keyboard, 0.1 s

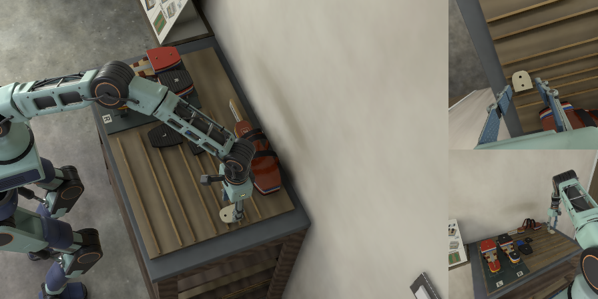R 94 1543 786, -1 100 1, -37 -1 93, 61. Base. Camera 1612, 4 84 54, 100 -5 0

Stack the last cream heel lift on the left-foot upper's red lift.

-
